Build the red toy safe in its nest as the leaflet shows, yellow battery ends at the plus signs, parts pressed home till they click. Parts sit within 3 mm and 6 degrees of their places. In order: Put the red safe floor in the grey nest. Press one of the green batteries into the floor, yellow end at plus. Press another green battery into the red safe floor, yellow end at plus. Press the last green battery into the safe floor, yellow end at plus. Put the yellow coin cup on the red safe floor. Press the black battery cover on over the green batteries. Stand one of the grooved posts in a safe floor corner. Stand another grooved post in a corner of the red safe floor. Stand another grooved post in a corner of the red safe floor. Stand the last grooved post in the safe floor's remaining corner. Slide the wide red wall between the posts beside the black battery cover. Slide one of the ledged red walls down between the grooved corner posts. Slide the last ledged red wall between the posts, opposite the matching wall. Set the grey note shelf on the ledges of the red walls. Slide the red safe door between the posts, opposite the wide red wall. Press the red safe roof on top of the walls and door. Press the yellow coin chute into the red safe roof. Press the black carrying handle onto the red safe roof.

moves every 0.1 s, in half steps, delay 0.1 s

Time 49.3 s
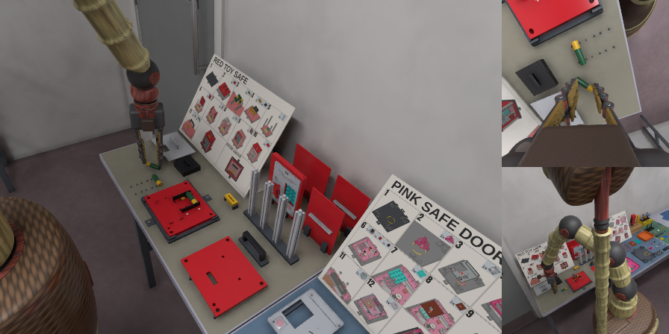C540 R434665463496600502406497467032e412510406

R499490497501418496500
R499490497501420496500
R501492498501426496500
R499502497499446497500
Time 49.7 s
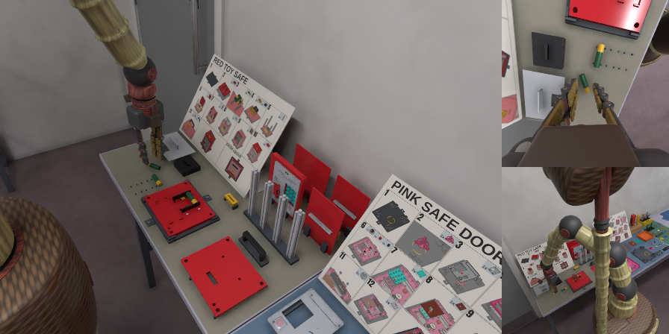C540 R434663463499600501440500420032e410509405

R499512497498468499500
R499510497
hold
R499496497
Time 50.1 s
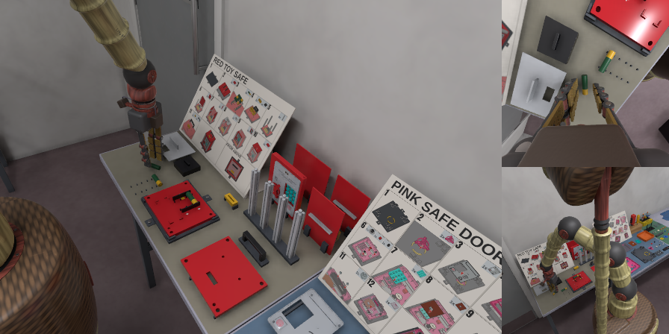C540 R434665463500600500458500409032e410511407

hold
R499498497
R501508498
R501518498
